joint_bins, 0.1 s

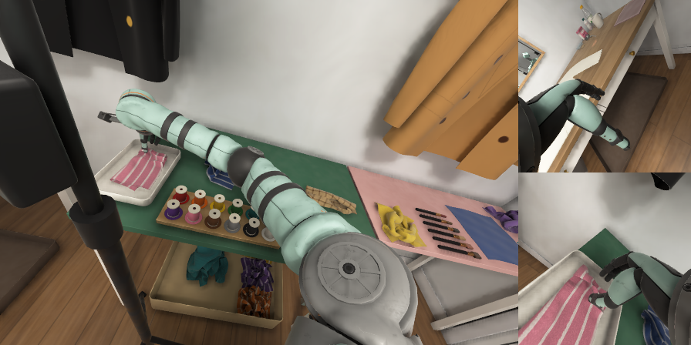R joints 77 50 -40 62 63 -101 113, 734 -371 65, 10 6 -99, 53 -85 0, 36, tips 13 15 104, 18 64 105, 3 64 105. L joints 90 63 -56 95 87 -97 90, 666 221 168, 0 0 -100, -99 -16 0, 81, tips 13 10 103, 18 -89 104, 3 -89 105. Torso joints 113. Base. Head -55 30. Camera 212 -74 501, 31 -71 -63, -78 -57 26

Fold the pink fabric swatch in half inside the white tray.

128 128 128 128 128 128 128 115 128 128 128 128 128 128 128 128 128 128 128 128 128 128 128 128 255 128 128 128 128 128 128 128 128 128 128 128 128 128 128 128
